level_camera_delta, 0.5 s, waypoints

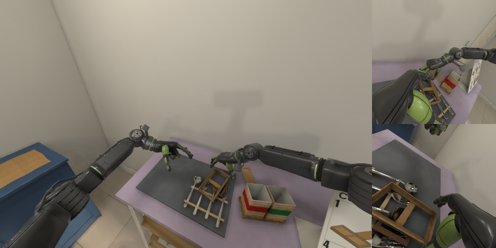R 189 562 457, -1 100 1, -74 -1 67, 96, tips 15 -12 123, 24 106 124, 6 106 126, -10 40 66, -21 39 60. L -25 424 395, 58 43 -69, -75 -4 -66, 96, tips 15 12 123, 24 -106 124, 7 -106 125, -10 -40 66, -21 -39 60. Camera 632, 0 51 86, 100 0 0

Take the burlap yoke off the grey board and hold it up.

R499528500500500502500t500500500i500500501m500500500r500500500l500500499 L500500500t500500500i500500501m500500500r500500500l500500500
